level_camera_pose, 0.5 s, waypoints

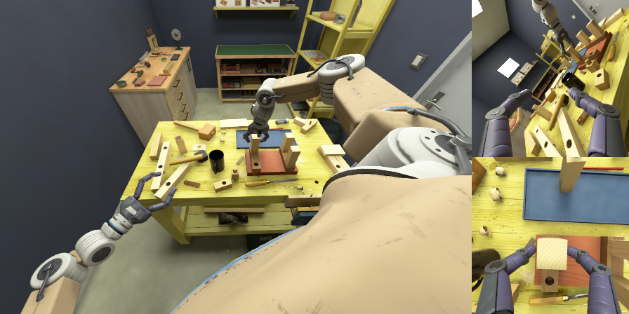R 98 537 593, -2 94 33, 100 1 4, 48, tips 0 -32 146, 0 33 146. L -247 472 299, 53 0 85, 56 75 -35, 60, tips 0 38 146, 0 -38 146. Base. Head -40 48. Camera 1573, 0 74 67, 100 0 0
R524634398498594533600501504048t500500500i500500500 L438618325553500585556575465060t500500500i500500500 B500500500 E500500

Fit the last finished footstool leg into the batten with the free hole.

R527619406497589546600501505052t500497500i500501500 L438618324553501585481598511060
